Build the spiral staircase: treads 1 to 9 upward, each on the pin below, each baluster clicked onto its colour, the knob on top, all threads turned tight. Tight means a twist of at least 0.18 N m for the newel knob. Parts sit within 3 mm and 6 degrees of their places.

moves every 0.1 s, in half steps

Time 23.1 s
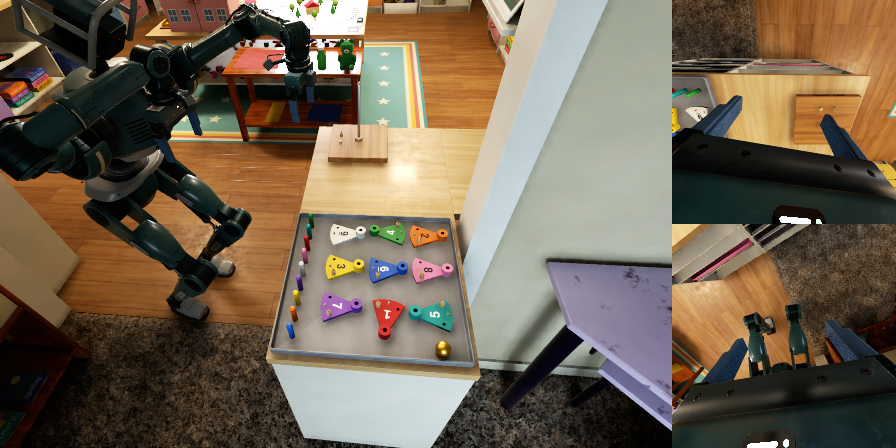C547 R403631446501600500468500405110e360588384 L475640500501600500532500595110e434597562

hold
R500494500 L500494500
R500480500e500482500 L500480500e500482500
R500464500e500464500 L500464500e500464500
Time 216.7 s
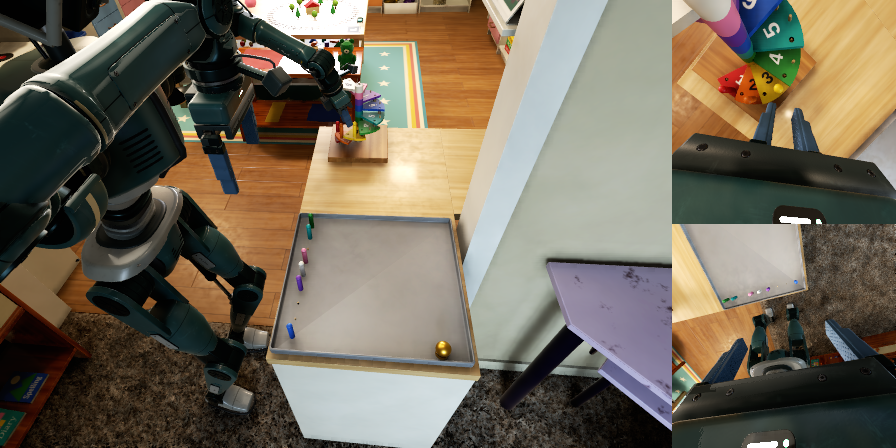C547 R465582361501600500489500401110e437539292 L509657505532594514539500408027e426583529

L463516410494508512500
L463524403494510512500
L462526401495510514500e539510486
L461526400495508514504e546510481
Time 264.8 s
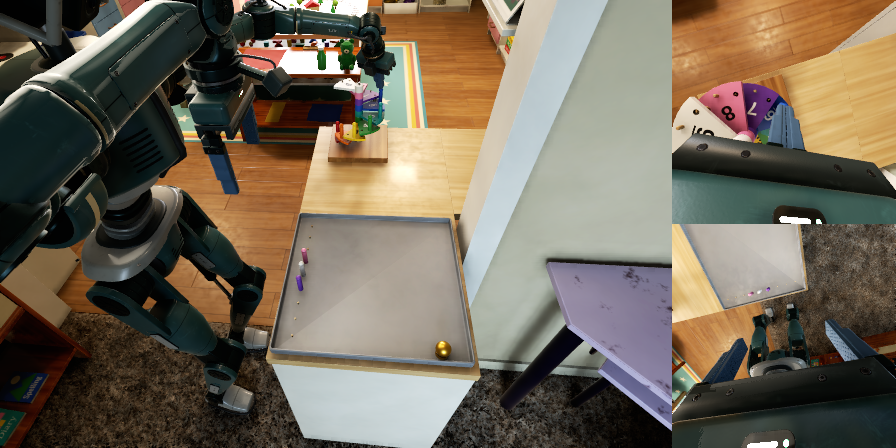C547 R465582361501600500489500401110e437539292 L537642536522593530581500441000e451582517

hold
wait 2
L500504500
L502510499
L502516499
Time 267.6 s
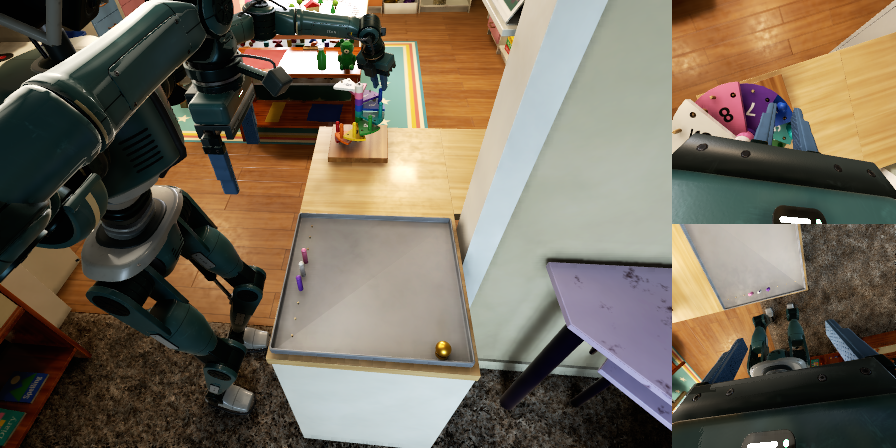C547 R465582361501600500489500401110e437539292 L538643536522593530581500441022e451582517

L501532502
L501528502
L501518502
hold
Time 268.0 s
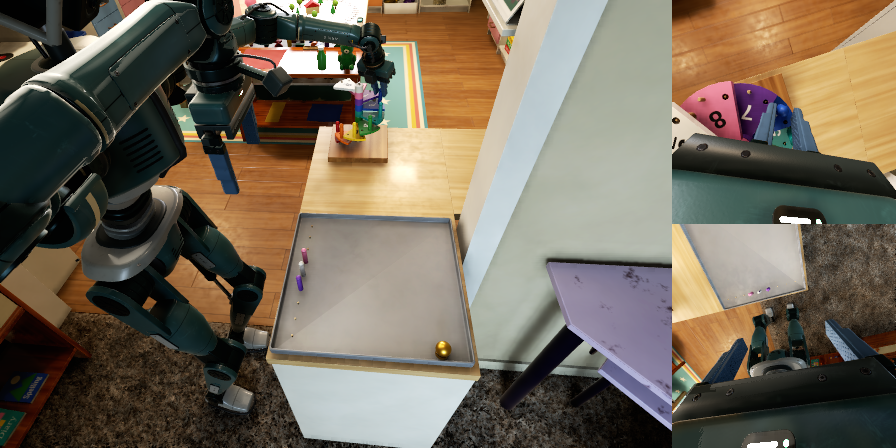C547 R465582361501600500489500401110e437539292 L538649537522593530581500441022e452584516

L500502500
L500500500500498500478
hold
hold
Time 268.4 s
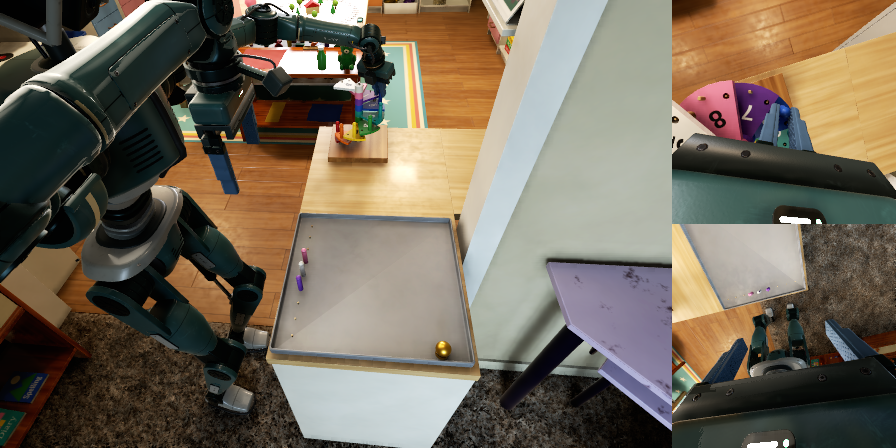C547 R465582361501600500489500401110e437539292 L538649537522593530581500441013e452585516

hold
hold
hold
L500496500
L500494500
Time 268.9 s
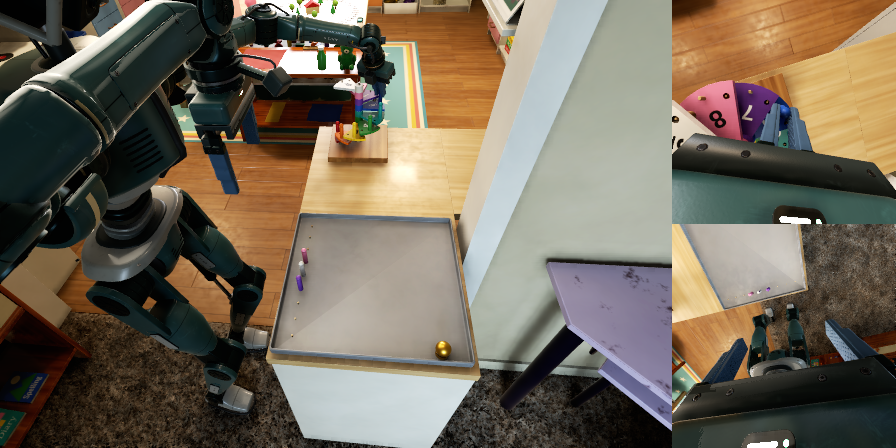C547 R465582361501600500489500401110e437539292 L538649537522593530581500441012e452584516

L500492500
hold
hold
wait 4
L502502499
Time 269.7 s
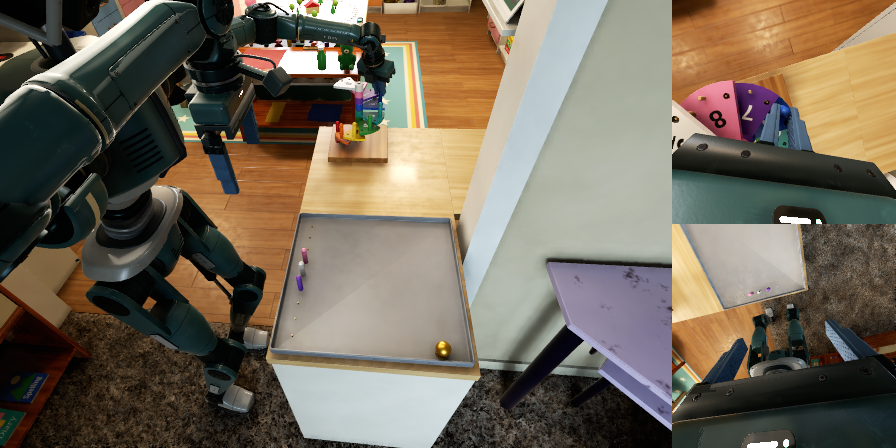C547 R465582361501600500489500401110e437539292 L538648537522593530581500442012e452584516

L502504496
L502506496
L502506499
hold
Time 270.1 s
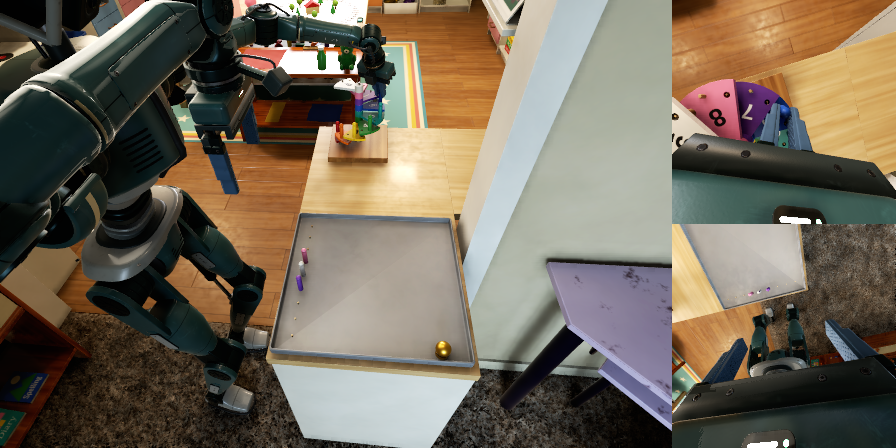C547 R465582361501600500489500401110e437539292 L538649536522593530581500442012e452585516

L500500500500500500510
L500500500500502500509
hold
hold
hold
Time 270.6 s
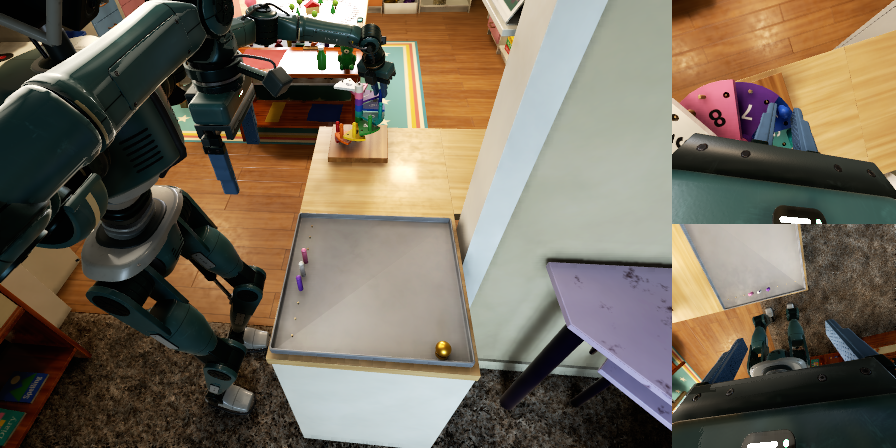C547 R465582361501600500489500401110e437539292 L538649536522593530581500441021e452585516

hold
L499486498
L495468494500500500503
L487446482500502500500
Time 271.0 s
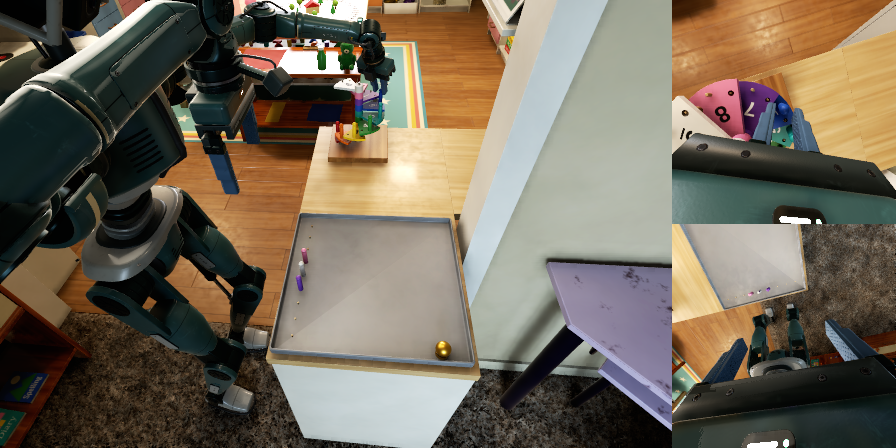C547 R465582361501600500489500401110e437539292 L537644535522593530580500441024e451583517

L479434468500506500500
L469426455500516500500
L464426445500528500500
L461440434500534500500
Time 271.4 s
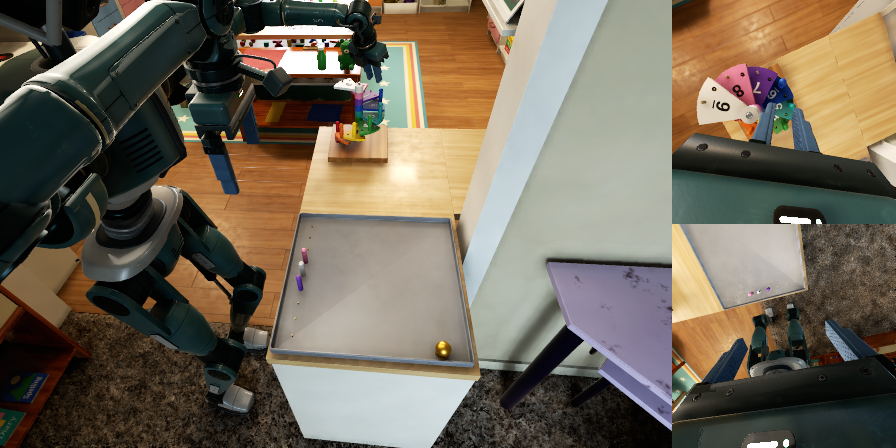C547 R465582361501600500489500401110e437539292 L531629525527592527571500429024e443579522

L460460425498538501503
L461492414498538501500
Re498500501 L461518404498538501500e476498511
L462534399498538501500e483500508
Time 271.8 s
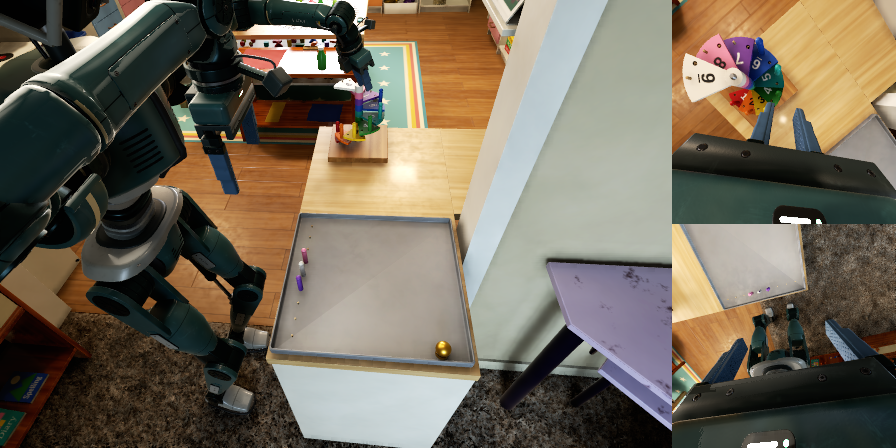C547 R465582361501600500489500401110e436539292 L522628506533593518549500413027e436578526

L462538399498540501500e491504504
L461540400498538501500
L462540399498538501500
L462538399500538500503
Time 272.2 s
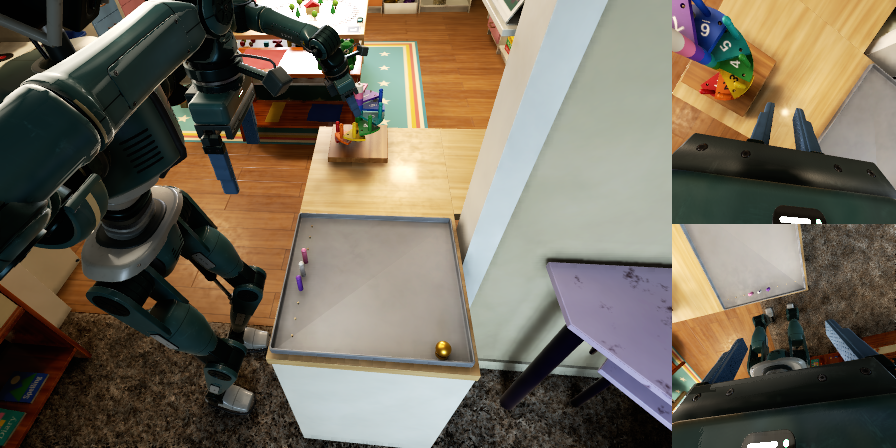C547 R465582361501600500489500401110e436539292 L514637484537593508522500402027e435579526

L461538397500538500500
L461538400498538501500
L461538400498538501504
L462538399498538501500e539506481
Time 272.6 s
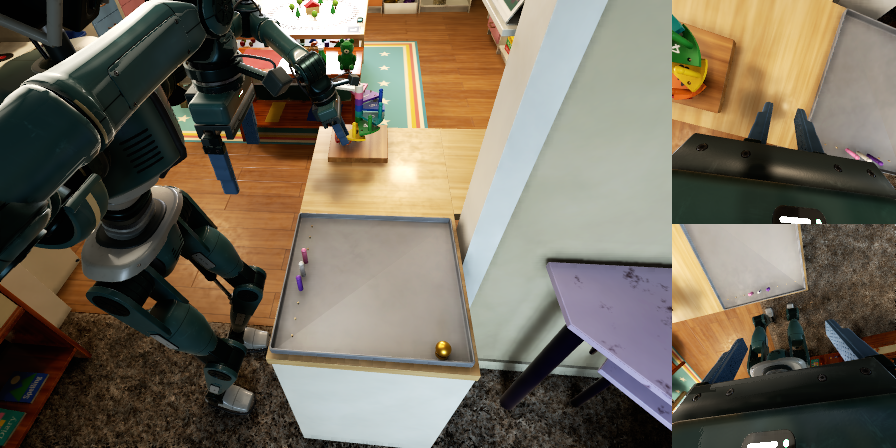C547 R465582361501600500489500401110e436539292 L506645462537593498494500400031e440582524

L462536399500538500500
L462534399500538500500
L459538401498538501500
L461538400498538501500
